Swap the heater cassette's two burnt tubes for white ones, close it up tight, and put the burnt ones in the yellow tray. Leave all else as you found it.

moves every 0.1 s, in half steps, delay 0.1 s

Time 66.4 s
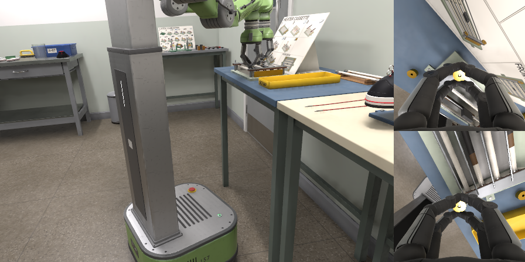C521 R557544565500600500596500472000t519497644i518505645m482503645r482495646e517492500 L585545629500600500579500439000t519506645i518497645m482496644r482504644e515476597

R497496500500608500500t500485502i500513502m500516502r500488501 L499494498500608500500t499512502i500485502m500486502r500513502
R497498500500618500500t500492501i500508501r500489501 L498498497500618500500t499506501m500489502r500511502
R497498500500620500500t500498500i500503500m500503500r500496500 L499500498500620500500t500502500i500496500m500495501r500504501
R499500498500620500500t500501500r500499500e502510503 L497500500500620500500i500499500m500500501r500500501e501524502
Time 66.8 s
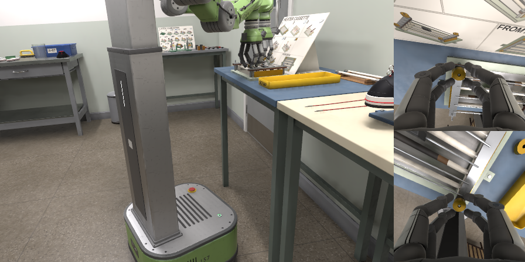C521 R557544565500600500543500410018t518483647i518517646m482517647r482482647e518496501 L585544629500600500507500400018t518517647i518483647m482482647r482518647e515478597

R499500498500620500500i500499500r500502500 L497498500500620500500i500501500m500502500r500498500
R499500498500622500500m500499500 L496498498500620500500
R499496498500620500500 L499496498500620500500
R499498498500620500500 L499500498500620500500
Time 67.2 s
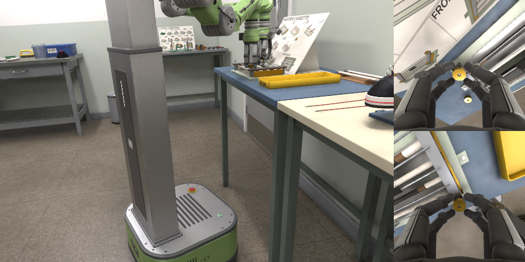C521 R557544565500600500456500410016t518484647i518516646m482516646r482484647e518499501 L585544629500600500427500432017t518516647i518484647m482484647r482516647e514483597

R499500498500620500500 L499500498500620500500
R497500500500618500500 L499498498500620500500
R497500500500620500500 L499498498500620500500
R499500498500620500500e502504503 L497498500500620500500
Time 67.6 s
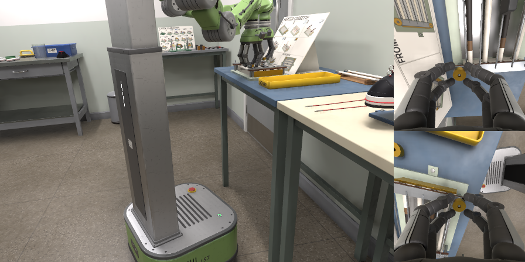C521 R557544565500600500402500478016t518484647i518516646m482516646r482484647e519504502 L585544629500600500401500515017t518516647i518484647m482484647r482516647e514485597

R499498498501618502500 L497498500500620500500
R499498498501618502500e502496503 L497498500500620500500
R499500498500620500500 L499500498500620500500
R499500498498620501500e502496503 L499498498500620500500e504514502
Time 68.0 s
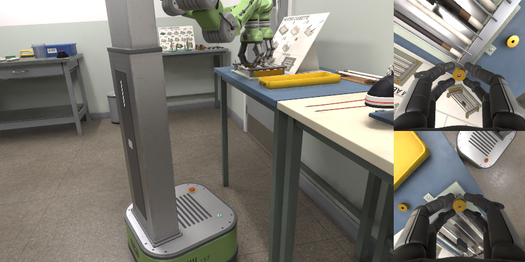C521 R557544565500600500421500562016t518484647i518516646m482516646r482484647e519504502 L585544629500600500450500586017t518516647i518484647m482484647r482516647e515487597

R498498501500620500500e502496503 L498498497500620500500e504510502
R499498498500620500500e501498502 L499498498500620500500e503500500
R498500497500620500500 L499498498500620500500
R499500498500620500500e501500502 L497498500502620499500
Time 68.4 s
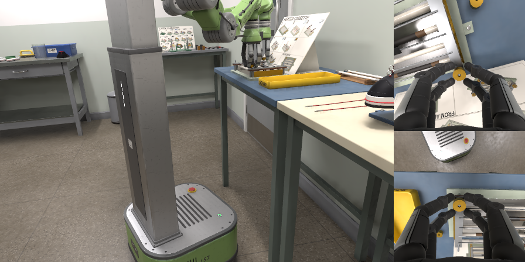C521 R557544565500600500499500600016t518484647i518516646m482516646r482484647e519505502 L585544629500600499536501593017t518516647i518484647m482484647r482516647e515489597

R498498501500620500500t500505500i500496500m500495500r500505500 L499498498502620499500t500495500i500505500m500506500r500494500
R497498500501620502500e501498502 L498500497500620500500
R499498498502620499500t500505500i500495500r500505500 L498500497500620500500t500495500i500505500m500506500r500494500
R498500497500620500500t500505500i500495500m500495500r500505500 L497498500500618500500t500495500i500505500m500506500r500494500
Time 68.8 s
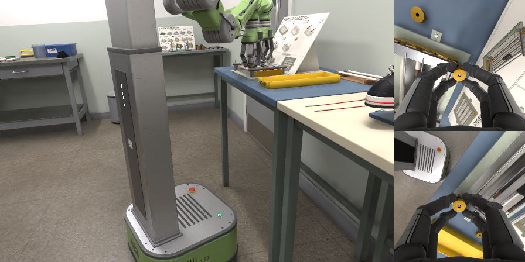C521 R557544565500600500578500563008t518489647i518512646m482512646r482488647e519505503 L585544629500600500595500530008t518512647i518488647m482489647r482511647e515491597

R499500498500594500500t500505500i500495500m500495500r500505500 L497498500500592500500t500495500i500505500m500506500r500494500
R500500500500546500500t500505500i500495500m500495500r500505500 L499498498500546500500t500495500i500505500m500506500r500494500
Rt500504500i500495500m500495500r500505500 Lm500502499r500498499
Rt500502499i500497499m500497499r500504499 Lt500496498i500507497m500508496r500491496
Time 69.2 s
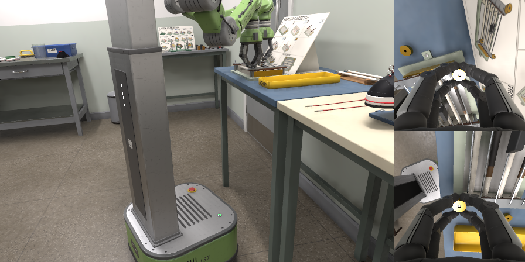C521 R557544565500600500597500525000t518493647i518508647m482508647r482493647e519507503 L585544629499600500599500488000t519507647i518492647m482493648r482507648e515491597

Rt500506497i500492496m500492496r500509495 Lt500493496i500512494m500513493r500486493e500510500
Rt500510494i500487492m500486492r500514492 Li500512493m500513493
R499498498t500511494i500486492m500485492r500515492 Lt500492496i500513494m500514494r500485493
Rt500511495i500486493m500485493r500515493
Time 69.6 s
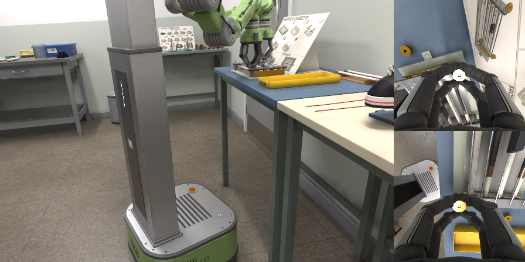C521 R557544565500600500597500525000t519494646i518506645m482506646r482495646e519507503 L585544629499600500599501489000t519506646i518494646m482495646r482506647e515492597

R499496498502474499500m500485493 L499498498502474499500
R499498498502426499500t500508496i500489495m500488494r500512494 L499498498502426499500
R499498498500392500500t500509496i500488495m500488494r500512494 L499496498500392500500t500492496i500513494m500514493r500485492e501498502
R499498498500382500500t499508496i500488494m500488494r500513493 L497496500500382500500t499493497i500511494m500513493r500487493
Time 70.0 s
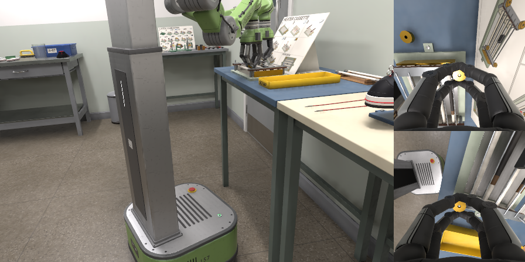C521 R557544565500600500575500566000t519497645i518504645m482503644r482497645e519505503 L585544629500600500594500535000t519504645i518497645m482497646r482503646e515492597

R499496498500380500500t499508496i500486494m500487494r500514493e498472497 L497496500500380500500t499492497i500512494m500515492r500485493e501498502
R499494498500380500500t499509495i500486492m500486493r500516492 L497494500500380500500t499490496i500514493m500517491r500484492
R499494498500380500500 L497492500500380500500t500490495
R499494498502380499500i500485492 L497494500500380500500t500489494i500515492m500518490r500483491
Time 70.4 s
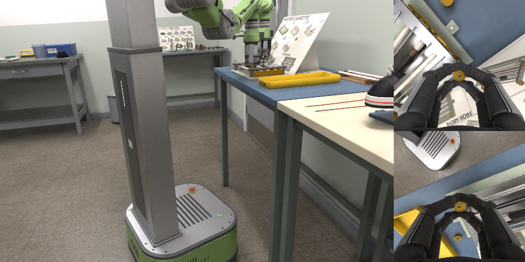C521 R557544565499600500495500600000t519498645i518504645m482503645r482496646e518500502 L585544629500600500532500595000t519504646i518497645m482496646r482502646e515491597

R499494498502380499500 L497494500500378500500m500519490
R499494498502380499500 L497494500500378500500r500484491
R499496498500380500500 L499494498500380500500r500483491
R499496498500380500500 L498494497500380500500r500484491
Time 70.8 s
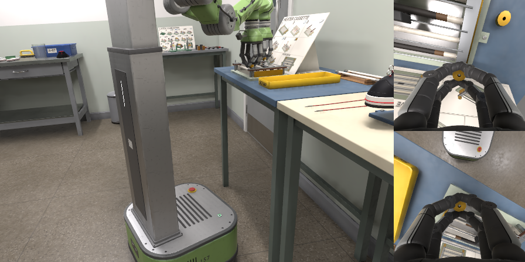C521 R557544565499600500419499559000t519498644i518504646m482503645r482497646e518496501 L585544629500600500446500584000t520504645i518497646m482495647r482502646e515489597

R499496498502380499500 L498494497500380500500
R499496498502380499500 L497494500500380500500t499489495
R498496497500380497500 L496496498500380500500
R498496497499380498500e501496502 L498496497500380500500
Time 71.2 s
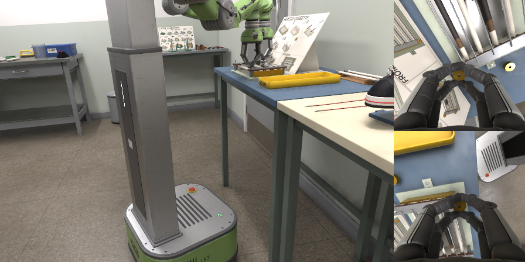C521 R557544565500600500403500474000t519499644i518505646m482503645r482497646e517493500 L585544629500600500401500511000t519504646i518497646m482495647r482502646e514486597

R499496498500380500500 L499496498500380500500t499490495i500514493m500517491r500485492
R499500498500380500500e502504503 L499496498500380500500t499491495r500486492
R498500497500380500500 L496496498500380500500i500513493
R499498498500380500500e501506502 L496498498500380500500t499490495i500514492
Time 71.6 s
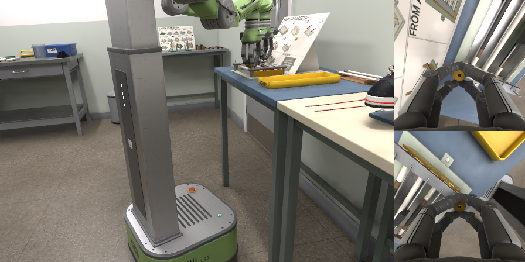C521 R557543565500600500460500408000t519498645i518504645m482503645r482497646e518492500 L585544629500600500429500429000t519504646i518497646m482497646r482503646e514482597

R499500498500380500500 L499498498500380500500t499489495i500516492m500518491r500483491
R497498500502380499500e501504502 L499498498500380500500
R499498498502380499500e501506502 L499498498500380500500
R499498498500380500500 L498498497500380500500t499493496i500512494m500513493r500487494
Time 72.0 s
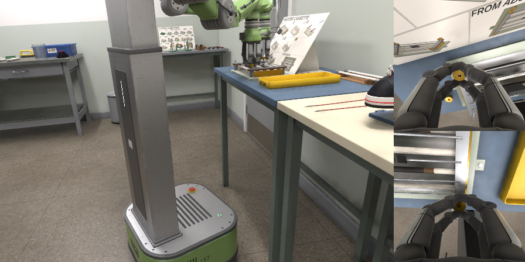C521 R557543565500600500546500411000t519498645i518504645m482503645r482496646e517493500 L585544629500600500511500401000t519503646i518496646m482497647r482503646e514478597

R499498498500380500500e501496502 L499498498500380500500t499494497i500510495m500511494r500489495e501486502
R499500498500380500500 L497498500500380500500
R499496498500406500500 L499496498500406500500t499491496i500514493m500515492r500485492e501498502
R499492498500454500500 L499492498500454500500m500514493r500486493
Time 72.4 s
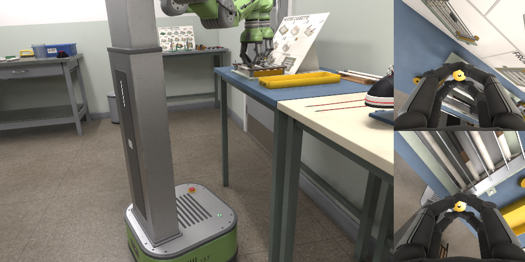C521 R558543565500600500596500474000t519498645i518504645m482502645r482496646e517491500 L585543629500600499580500441000t519503646i518497646m482497646r482503646e514476597

R497488500e502502503 L498488497t499492496i500512494m500513493r500487493
R497482500t499508497i500487494m500489495r500514493e504504505 L497480500t499494497i500509496m500510495r500491495
R499476498t499506498i500490495m500491496r500511494e504498505 L497476500t499496498i500507497m500508496r500493496
R499474498e502494503 L499474498t499494497i500509495m500510495r500490495
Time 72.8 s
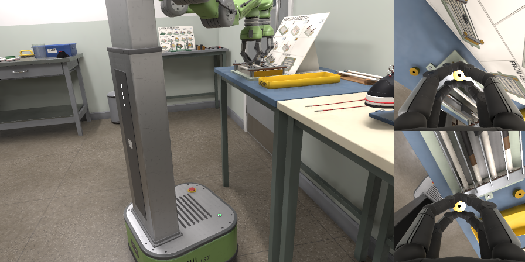C521 R557540565500600500598500479000t519498645i518504646m482502645r482496646e518491500 L585540629500600499583500445000t519503646i518497646m482497646r482503646e514475597

R499482498500500500500i500489494r500512494 L498482497
Ri500489495 L498490497t499493497i500510495m500511495r500489495
R499498498 Lt499492496i500511494m500512494r500488494
Rt499507497m500490495 Lt499493497i500511496m500511495r500489495
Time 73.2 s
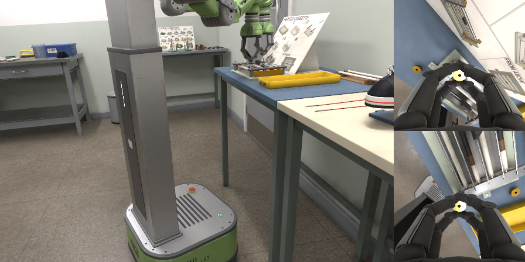C521 R557538565500600500598500479000t519498646i518504646m482503645r482497646e518490501 L585538629500600499583500445000t519503646i518496646m482497646r482503646e514474597

Lt499494497i500509496m500510495r500490495
R500498493500508500500 L495498506502506499500
R501498482500522500500t499506497i500490495m500491496r500511495 L489498516502518499500t499496498i500507497m500507497r500492497
R502498473500546500500e498500494 L487498522500540500500t499494498i500509496m500509496r500490496e498512511
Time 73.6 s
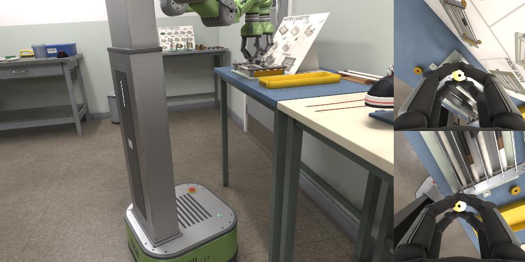C521 R558538564500600500596500471000t519498646i518504646m482502645r482496646e517491500 L584538631500600500580500440000t519503646i518496646m482497646r482503646e514474598

R501500472500574500500t499505497m500492496r500510495e498498494 L485498524500564500500e500516513
R502502473500594500500t499506497m500491496r500511495 L486498525500582500500t499496498i500506497m500507497r500493497
R504502472500604500500t499508496i500487493m500488494r500514493 L488502524500592500500t499498499i500503498m500504498r500497498
R504504472500608500500t499510495i500484492m500485493r500517491 L486502525502596499500i500504498r500496498
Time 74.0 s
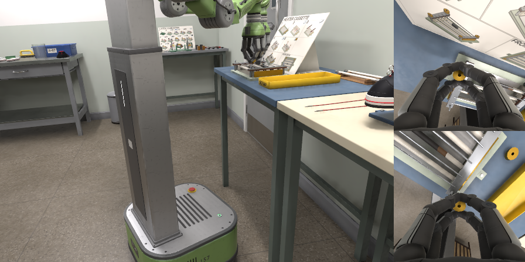C521 R559538558500600500559501419000t519498646i518504646m482503645r482496646e516493496 L582538636500600499535499406000t519503646i518496646m482497646r482503647e513478600

R502506473500610500500t499509495i500485493m500487493r500516492 L487504522502598499500t499495498i500508497m500508496r500492496
R502508473500610500500i500486493r500515492 L487506522501600502500t499494497i500510496m500509495r500490495
R504510475498608501500t499508496i500487494m500489494r500514493 L487508522501600502500t499495497i500508496m500508496r500492496
R503512478498608501500t499509495i500485492m500487493r500516491 L488512521502598499500t499495498i500507497m500507497r500493497
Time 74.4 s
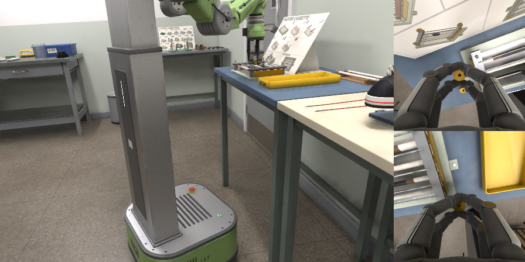C521 R560540552500600501482501402000t519498645i518504646m482502645r482496646e514499493 L579540641500600500463500407000t519503646i518497646m482497646r482503646e512481603

R503514480500608500500t499510495i500484492m500486493r500517491 L489518518502598499500t499493497i500511495m500511495r500489495
R501518482500608500500 L489520516500596500500t499492496i500512494m500512494r500488494
R501522484498608501500i500483491m500485492r500518490 L491520512500592500500t499496498i500506497m500506497r500494497
R500524487498594501500t499509496i500485493m500488494r500516492e496508495 L495522506500578500500
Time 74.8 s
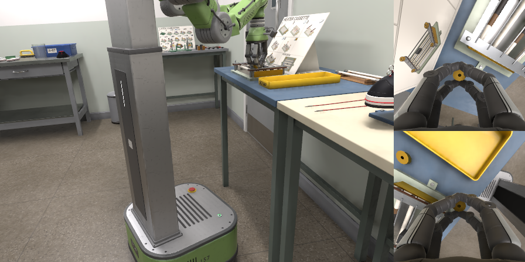C521 R560544549500600501416500445000t519498645i518504646m482502645r482496647e513505492 L577544645500600500411500454000t519503646i518497646m482497646r482503646e511485604

R501524492498574501500t499508496i500486493r500515492e496492495 L496526505503558500500t499493497i500510495m500510495r500490495e502522503
R499530496500548500500i500487493m500489495r500514493 L497528502503534500500
R498536497500524500500t499506497i500489494m500491496r500512494 L496536498500514500500t499494497
R499536498t499511494i500482490m500485492r500519490 L499534498i500509496m500508496r500491496
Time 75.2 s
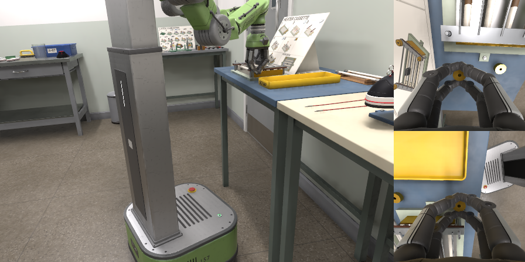C521 R561550548499600500402499481000t519498646i518504646m482502645r482496647e512507490 L577551646500600500402500481000t519503646i518496646m482497646r482503646e511489605

R499536498t499508496i500487493m500489494r500515492 L499532498m500509496
R499528498 L499522498t499495498i500507497m500507497r500493497
R499514498i500486493m500488494 L497514500i500508496m500508496r500492496
R499506498500500497500t499509495i500485492m500486493r500517491 L497508500t499496498i500506497m500506497r500494497
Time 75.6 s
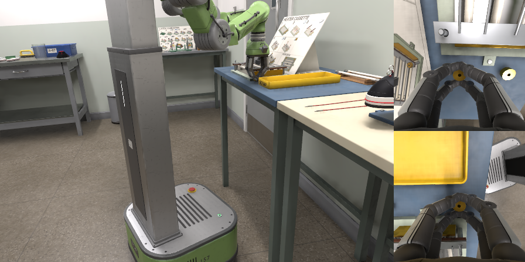C521 R561557548499600500402499481000t519498646i518504646m482502645r482496646e512509490 L577557646500600500402500481000t519503646i518496646m482497646r482503646e511490605

R499504498i500484492 L499504498t499497499i500505498m500505498r500495498
R497506500500500500500t499508496i500487494m500489495r500514493 L499504498t499499498i500504498m500503498r500496498
R497506500t499499498i500497497m500499498r500504496 Lt499505500i500497500m500496500r500503500
Rt499489501i500509500m500511501r500492499 L499502498t499512500i500489500m500488500r500511500
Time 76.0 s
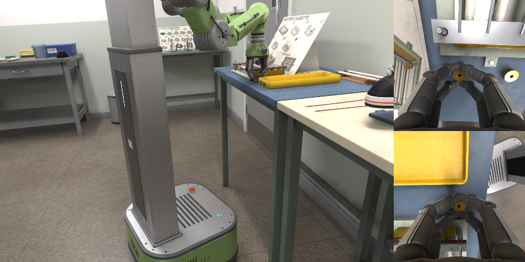C521 R561557548500600500402500481000t519497645i518504645m482502645r482495646e512510490 L577558646500600500402500481000t519504646i518496646m482497646r482503646e512490605

Rt499485501i500514501m500515502r500487500 Lt499513501i500486501m500486501r500514501
Rt499485503i500516503m500517503r500485502 L499500498t500512501i500486501m500487501r500514501
Rt500490501m500510501 Lt500508501i500493501m500494501
Rt500493501i500505501m500506501r500496501 Lt500505500r500507500
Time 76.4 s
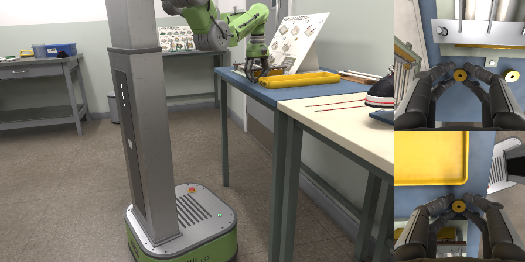C521 R561558548500600500402500482018t518483646i518517646m482517646r482483646e512510490 L577558646500600500402500481019t518518646i518483646m482483646r482517646e512490605

R499492498 L496490498t500503500i500500501
R499474498t500499500i500499500m500499500r500501500e504496505 L497472500t500501500i500502500m500502500r500500499
R500450497t500508498i500491497m500490497r500509497e506490508 L499446496i500502499r500499500
R504428495t500513496i500483494m500483494r500516494e504492505 L498424487t500499500i500500499m500500499e499486496
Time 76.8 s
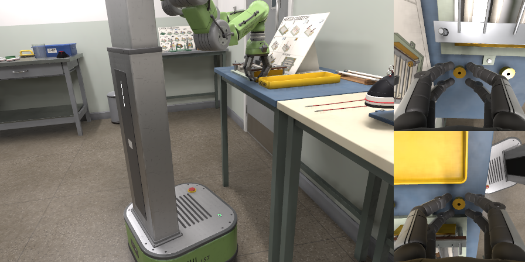C521 R561552548500600500402500481020t518480646i518516646m482517646r482484646e512509490 L577552646500600500402500481021t518520646i518483647m482484647r482520646e511488605

R518418491t500503500i500501500m500500501r500500501 L494418469i500498500m500498500
R538420484i500506502m500506502r500494502 L490426443i500497500m500497500
R561434474 L489442418
R580456467r500496501 L488468401
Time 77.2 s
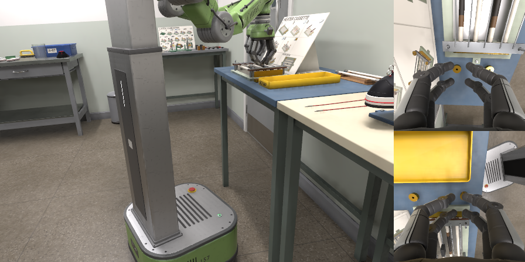C521 R569536545500600501402500481015t518484646i518515646m482515646r482485646e517501494 L575537635501600501402501481022t518519646i518481646m482482646r482519646e508488598

R594476462 L487488390
R600490460 L486498388
R600496460 L485502391
R600498460 L486502395
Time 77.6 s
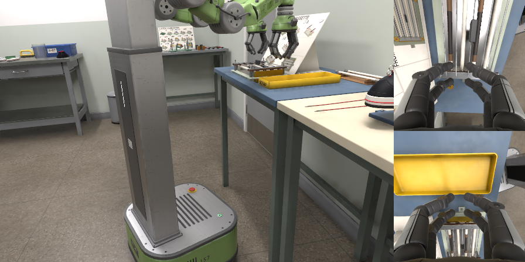C521 R590533536499600501402499482017t518484646i518516646m482517646r482483647e528496498 L573535612501600501402501481023t518519646i518481646m482481647r482519646e501491587

R598496461 L488500411
R595496463 L491500434
R582496469 L493500460
R562498476 L496502481
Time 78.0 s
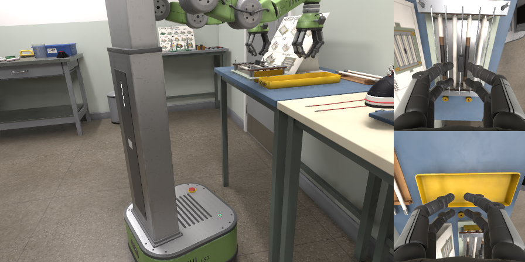C521 R610533528498600500402499481017t518484646i518516646m482517646r482483647e542493501 L571535598500600501402501481023t518519646i518481646m482481647r482519646e497491581

R536498485
R515498494
hold
hold
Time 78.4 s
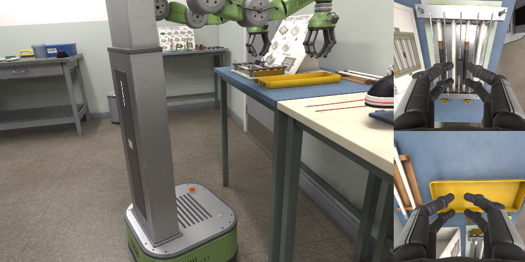C521 R615533526499600500402499482017t518484646i518516646m482517646r482483647e546493501 L571536597500600501402500481023t518519646i518481646m482481647r482519646e497491580

hold
L498498501
hold
R497498502 L497498502
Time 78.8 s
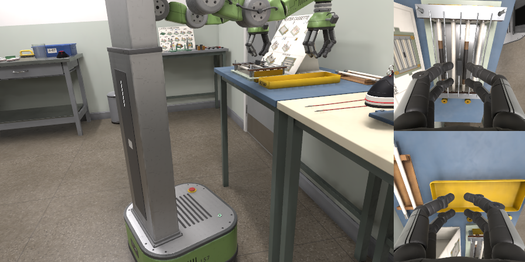C521 R615533526500600500402500481017t518484646i518516646m482517646r482483647e546493501 L571536597500600501402500481023t518519646i518481646m482481647r482519646e498491580

R497498502
hold
hold
L499518498
